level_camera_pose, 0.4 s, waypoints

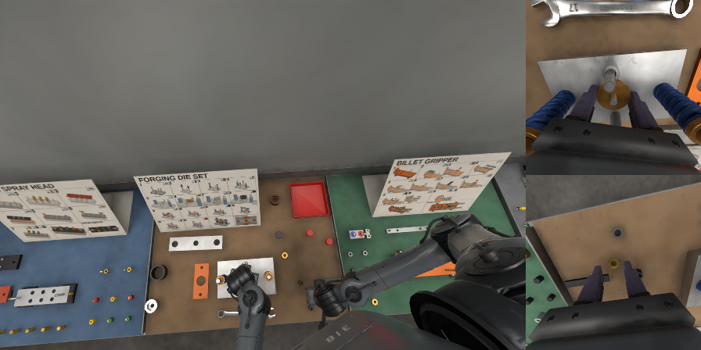R 194 955 -92, 0 100 0, -100 0 -7, 38. L -64 957 -43, 0 100 -1, -98 0 19, 57. Base. Head -29 69. Camera 996, 0 93 36, 100 0 0
R548739227500600500400500493038 L484739239500600499402500519057 B500500500 E500500

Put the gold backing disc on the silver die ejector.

L484739239500600500402500519072
